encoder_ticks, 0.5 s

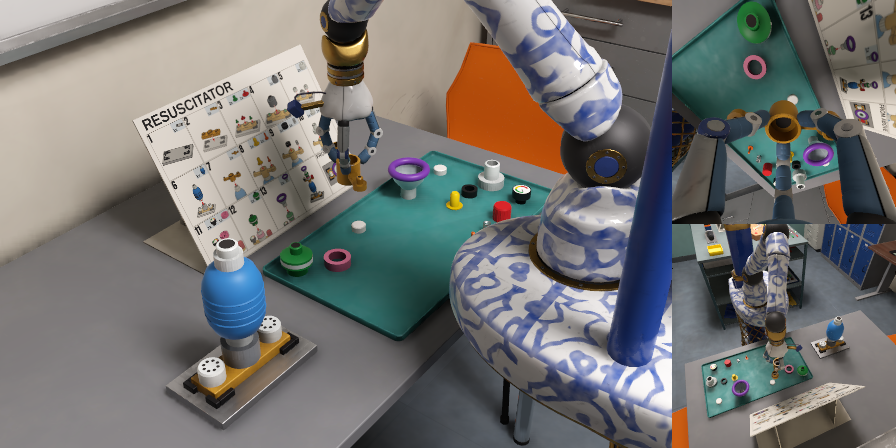R joints -23 34 -36 106 26 48 33, 513 -38 173, 1 -1 -100, 52 -86 1, 35, tips 0 -26 146, 21 13 146, -23 12 145. Torso joints 522. Base. Camera -248 896 833, 54 -64 -55, -78 -63 -3
1783,2438,1638,3250,2344,2592,2425,35,0,-26,146,21,13,146,-23,12,145,522,0,0,2048

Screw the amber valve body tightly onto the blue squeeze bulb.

1800,2309,1780,3258,2176,2639,1912,20,0,-3,135,-5,-5,129,6,-3,128,522,0,0,2048
